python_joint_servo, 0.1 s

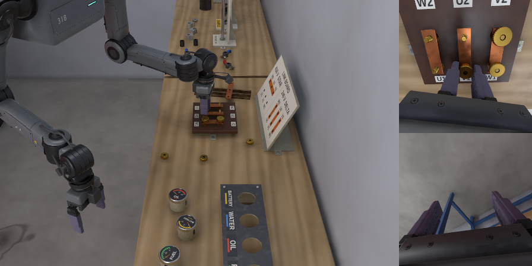R joints -30 -6 9 115 3 -85 -14, 250 -290 833, 0 0 -100, 0 100 0, 94. L joints -10 6 -3 103 65 -96 130, 334 333 858, 0 0 -100, 20 -98 0, 26. Torso joints 571. Base. Camera 927 -953 1775, -35 73 -59, 90 43 -1
right.servo_j([-0.516, -0.100, 0.165, 2.009, 0.060, -1.484, -0.253])
right.gripper.move(0.094)
left.servo_j([-0.172, 0.107, -0.044, 1.795, 1.134, -1.681, 2.278])
left.gripper.move(0.026)
torso.move(0.571)
base.move(0.000, 0.000, 0.000)

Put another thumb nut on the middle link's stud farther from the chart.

left.servo_j([-0.200, 0.066, 0.017, 1.821, 0.927, -1.657, 1.916])
left.gripper.move(0.000)
